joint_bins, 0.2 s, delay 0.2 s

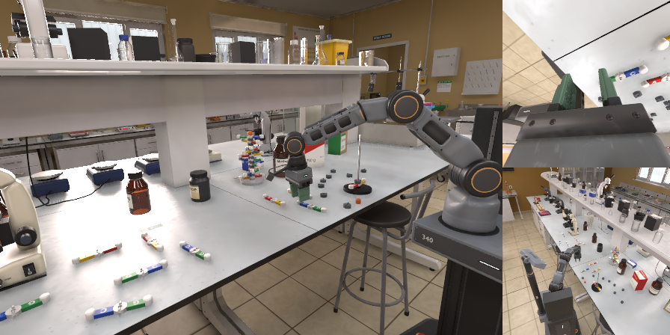R joints 37 40 75 -4 71 -31, 476 -330 1004, -12 1 -99, -9 -100 0, 40. Torso joints 521. Base. Camera 1049 448 1369, -43 -87 -26, -89 45 -5

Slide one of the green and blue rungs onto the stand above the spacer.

116 143 102 137 115 147 108 128 128 128 128
